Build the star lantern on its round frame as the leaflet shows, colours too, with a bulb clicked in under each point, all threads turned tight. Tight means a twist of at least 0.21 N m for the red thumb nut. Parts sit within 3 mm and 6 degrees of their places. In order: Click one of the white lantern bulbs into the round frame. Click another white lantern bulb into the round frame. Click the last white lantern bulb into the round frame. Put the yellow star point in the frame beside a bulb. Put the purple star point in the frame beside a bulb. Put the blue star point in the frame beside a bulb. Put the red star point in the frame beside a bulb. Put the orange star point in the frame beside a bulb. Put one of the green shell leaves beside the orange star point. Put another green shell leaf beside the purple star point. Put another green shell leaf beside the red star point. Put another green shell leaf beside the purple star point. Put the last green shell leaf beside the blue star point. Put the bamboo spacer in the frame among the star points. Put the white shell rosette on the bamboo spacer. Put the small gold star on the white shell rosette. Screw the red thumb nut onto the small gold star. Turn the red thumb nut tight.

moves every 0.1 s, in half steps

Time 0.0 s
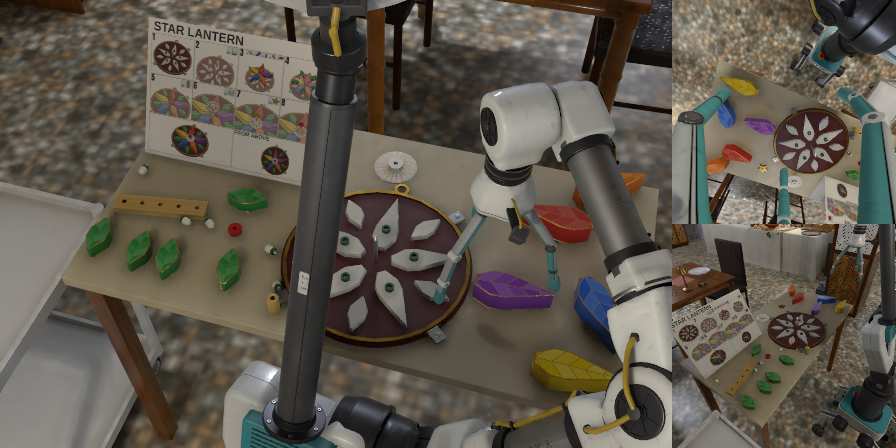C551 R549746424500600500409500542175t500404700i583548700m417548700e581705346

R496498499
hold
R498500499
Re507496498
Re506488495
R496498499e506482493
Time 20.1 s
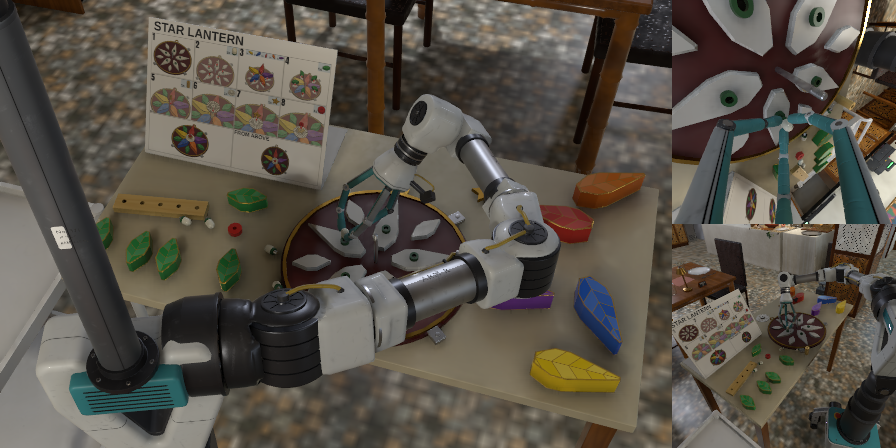C551 R496818497444580476427440469012t500490699i512506699m488506699e561750429

R499512498
R499508498
Rt500503499i492496498m507496498
Ri492496497
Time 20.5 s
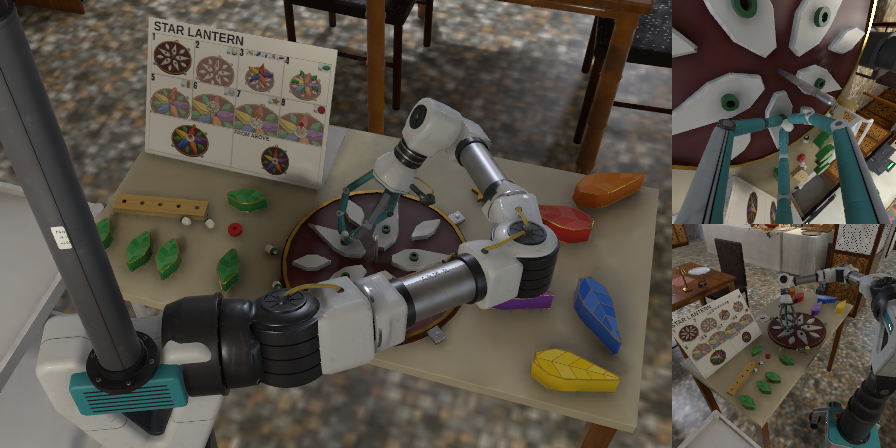C551 R496820497444580476427440469011t500491698i512506700m488507700e561750429

R498498499t500502499
Rm509497497
hold
Rt500501500i496499499m504498499
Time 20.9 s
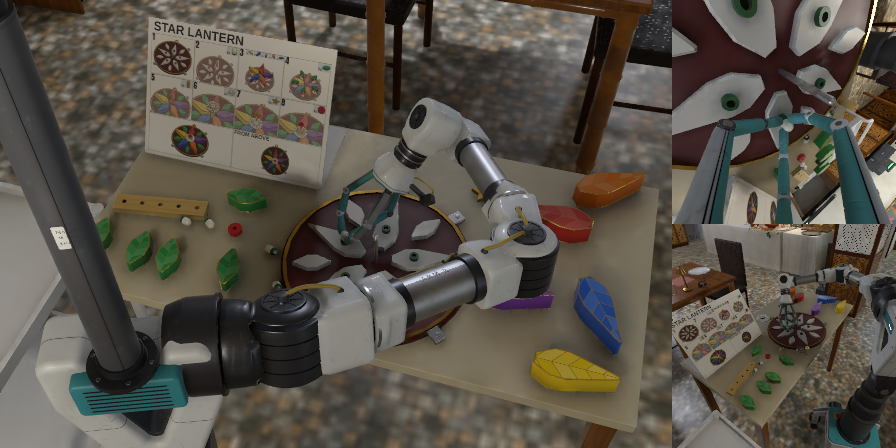C551 R496820497444580476427440469011t500492698i512506699m488507700e561750429

Rt500500501i499500500m499500500
Rt500499500i500501500
Rt500498500i501501500m498501500
Rt500497500i502501500m498501500
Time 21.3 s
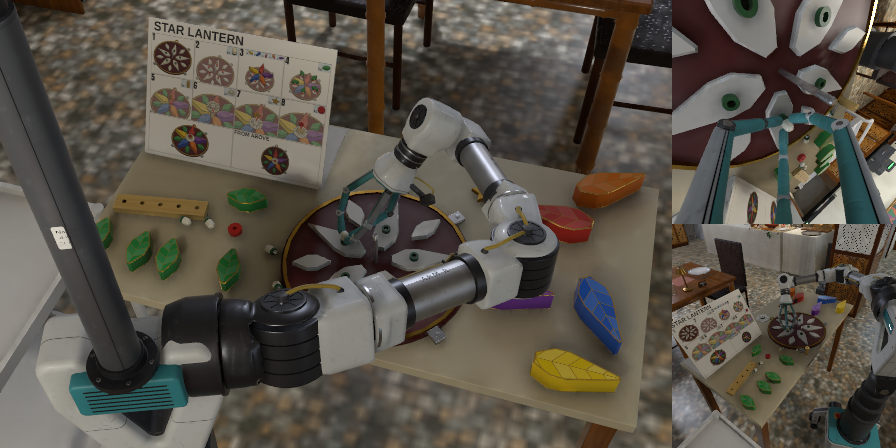C551 R496820498444580476426440469014t500491698i514507700m486507700e561750429

Rt500497500i502501500m497501500
Rt500493501i504503500m497502500
Rt500493501i503502500
Rt500494501
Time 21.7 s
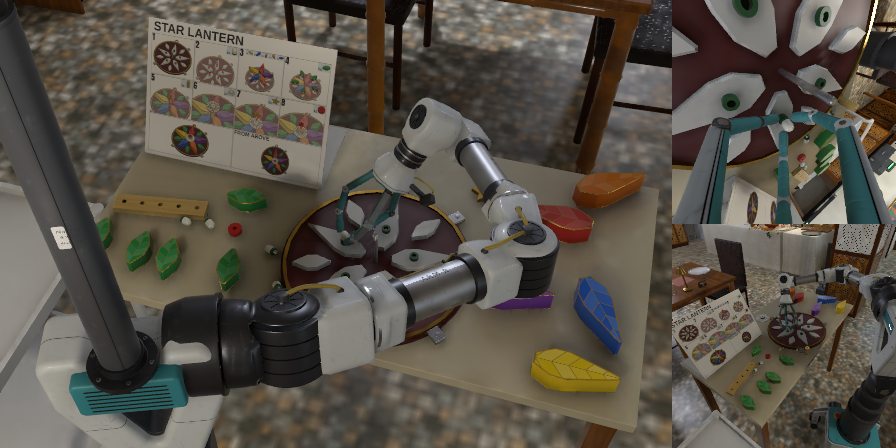C551 R496820498444580476426440469025t500483699i517509700m483509700e561750429

hold
R495490496505500491500t500498500
R492478493511500476500t500498500e505476497
R486464492517500459500t500504500i495497499m506498499e507462496
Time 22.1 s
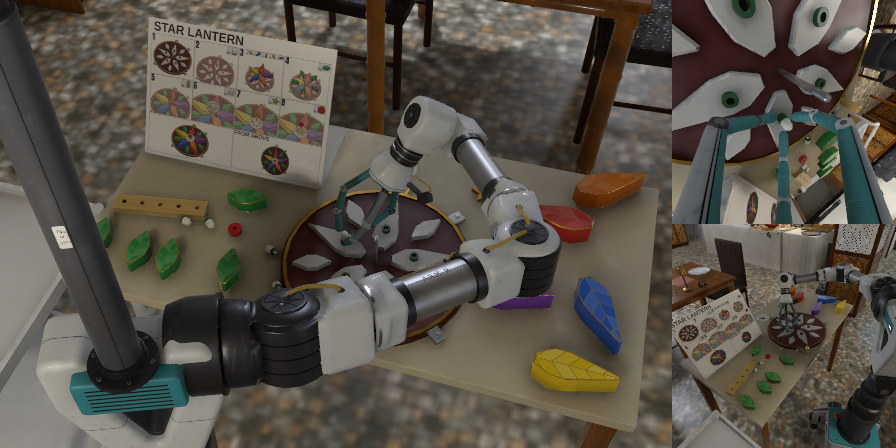C551 R496819497448582478424443468027t500480699i518510700m482509700e561749428

R482452490521500452500t500505500i495497500m506498500
R480454490522500448500t500505500i495498500m505498500
R480468490522500448500t500505500i496498500m504497500
R480484492522500448500t500505500i495498500m505497500
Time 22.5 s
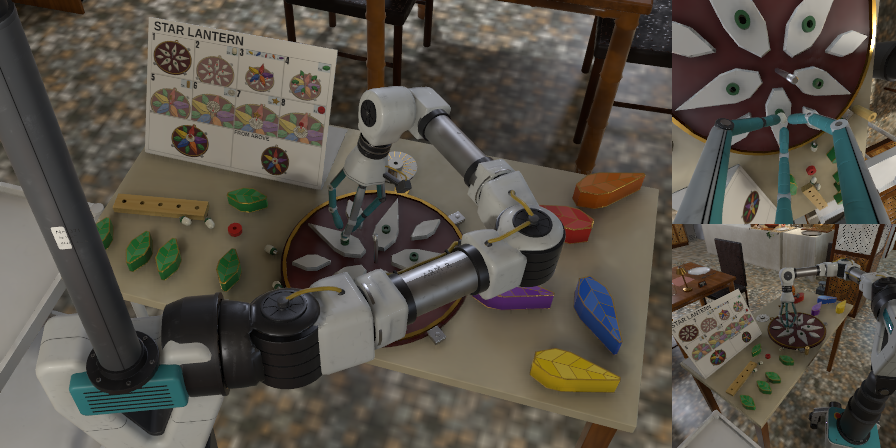C551 R495814497473596488412471463013t500487699i512507700m489507700e562743429

R480496492522500448500t500505500i495497500m505497500
R483502493520500456500t500505500i496497500m505497500
R489502495t500505500i495497500m505497500
Rt500505500i495498500
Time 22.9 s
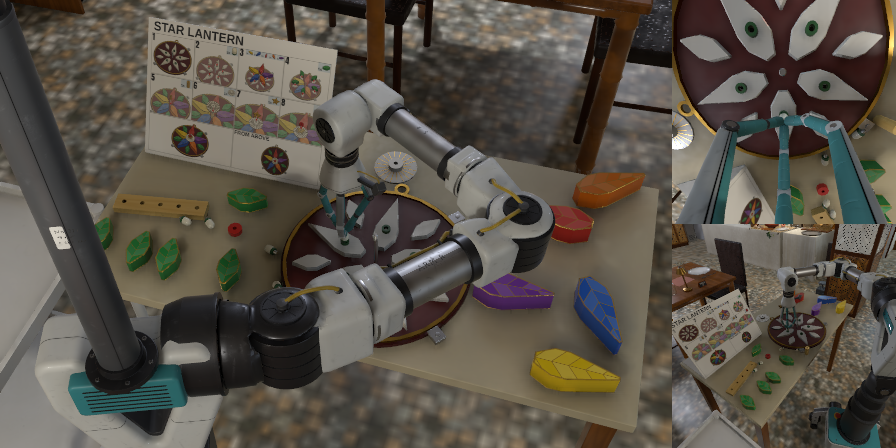C551 R494814497499600500408499461000t500494700i506503700m495503700e559742435

Rt500503499i495498498m505497498
R499498498t500506498i493496497m508495497
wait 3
R499502498
R499510498
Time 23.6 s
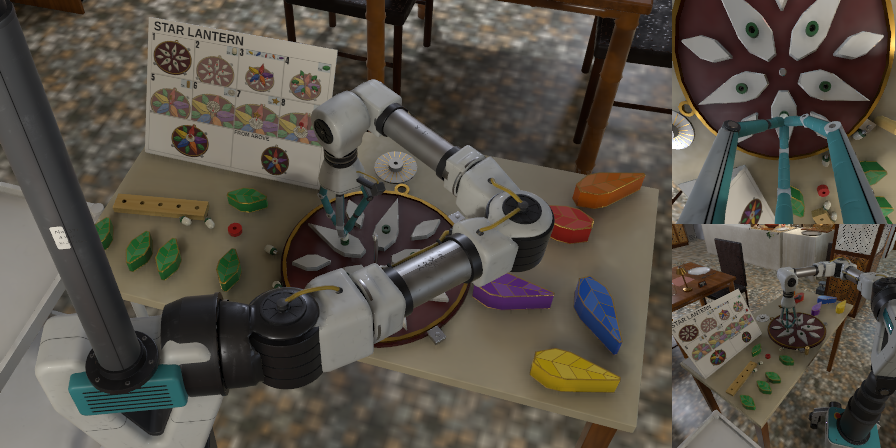C551 R494814497500600500408500461000t500495700i505503700m495503700e559742435

R499518498
R499524498
R499530498t500508497i489494496m511493495
R499536498
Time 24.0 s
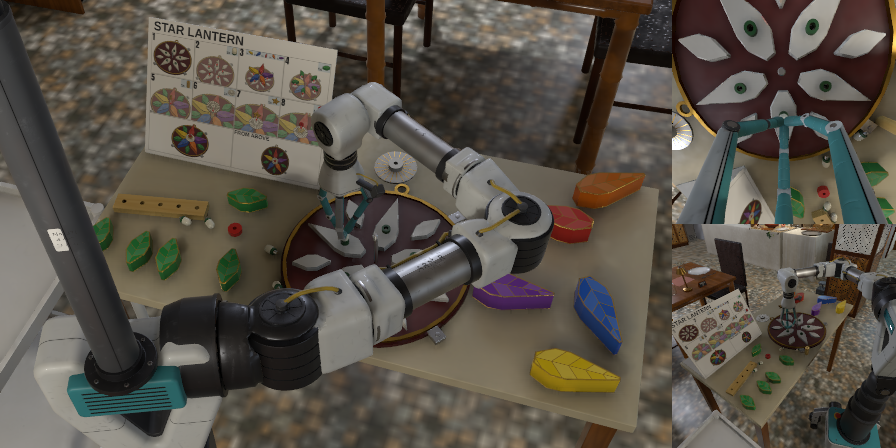C551 R494815496500600500408500461000t500494700i506503699m495503700e559742435

R500536500
hold
hold
R496486499497496497500i489495498m511494496
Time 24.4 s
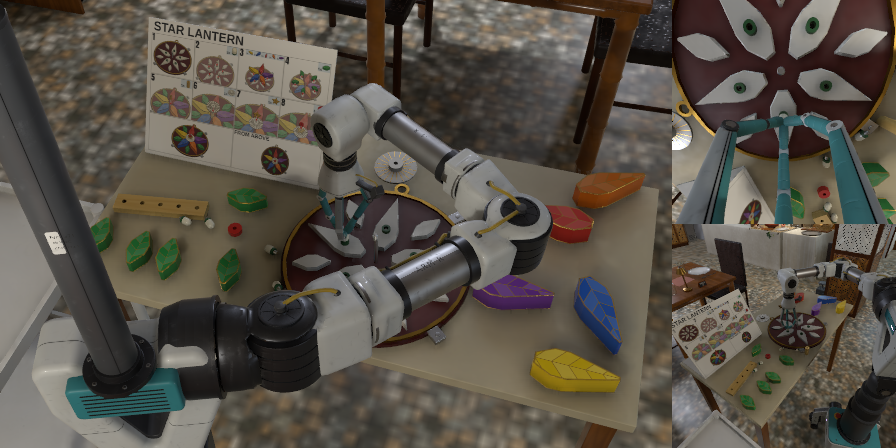C551 R494816496500600500408500461000t500493699i506502698m495503700e558742435

R485446500493490494500t500504498i494498499m506497497
R454442501482472484500t500495499i504503500m497503498
R420456501468454476500t500487500i511506500m489506499e404492626
R391494501453438469500i511506501m489506501e363486657
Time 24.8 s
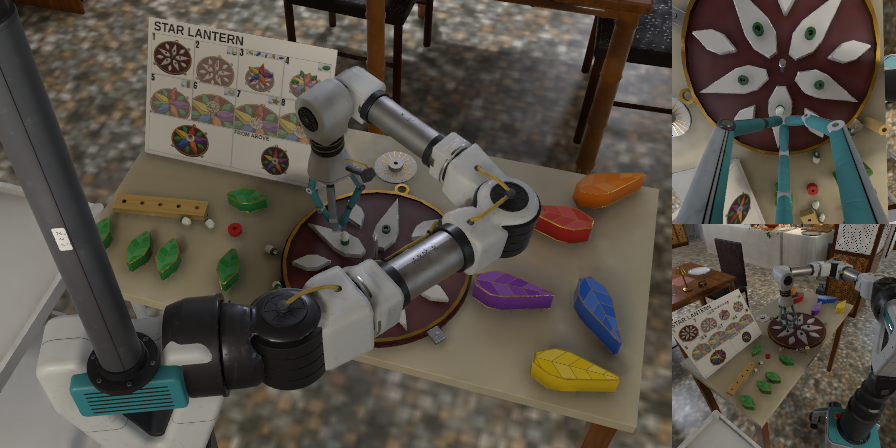C551 R489809496507599492413502450009t500488699i509505699m491505698e552742445

R380520504443430466500i507504501e332468663
R379532501438430471500e308454651
R383534500435432474500m499501500e292450630
R391536501433438480500e285462604
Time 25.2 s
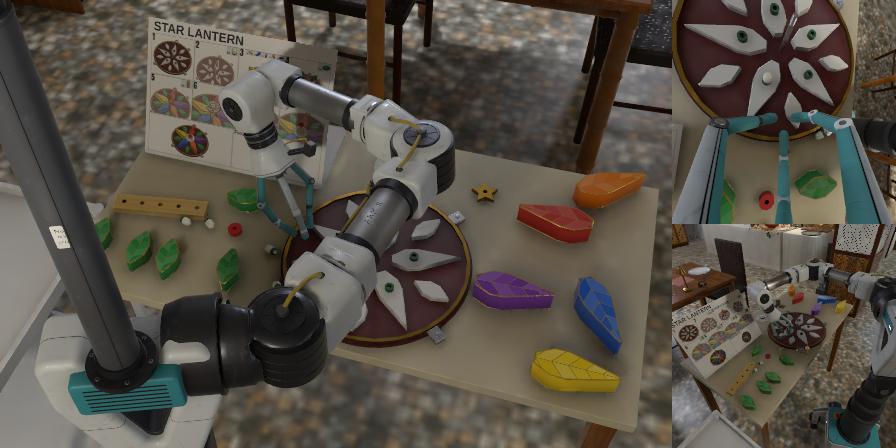C551 R471813495531589466439491421024t500481699i516509700m484509700e522736472

R399534501436446485500e288482578
R420528501447458490500e322496551
R442520499462472495500e370504528
R469510499480484498500e425502513
